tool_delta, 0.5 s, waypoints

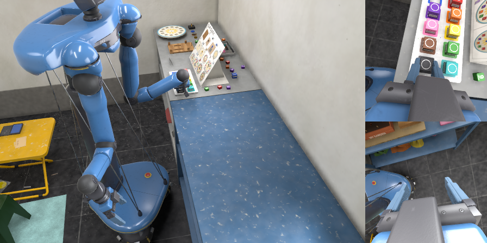R -305 1111 760, 43 90 5, 11 0 -99, 94. L -57 1069 1638, -10 78 62, 99 0 16, 32. Base. Camera 1884, -3 63 77, 100 4 0

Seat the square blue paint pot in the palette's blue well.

R500500500 L507501492499501499515 B500500500
